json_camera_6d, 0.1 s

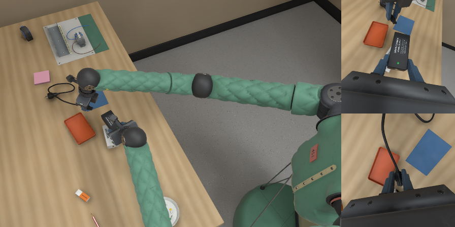R -377 -34 1327, -29 47 83, 27 -79 54, 20. L -224 61 1249, -45 -14 88, 81 -49 34, 50. Camera 1205, 3 -55 -84
{"right": {"position": [-0.377, -0.034, 1.327], "rotation": [-0.918, -0.382, -0.104, 0.269, -0.794, 0.545], "gripper": 0.020}, "left": {"position": [-0.224, 0.061, 1.249], "rotation": [-0.379, -0.862, -0.335, 0.807, -0.486, 0.336], "gripper": 0.050}}

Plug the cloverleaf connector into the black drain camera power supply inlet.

{"right": {"position": [-0.367, -0.047, 1.330], "rotation": [-0.861, -0.508, -0.007, 0.431, -0.736, 0.522], "gripper": 0.000}, "left": {"position": [-0.228, 0.056, 1.254], "rotation": [-0.377, -0.862, -0.339, 0.807, -0.485, 0.337], "gripper": 0.040}}
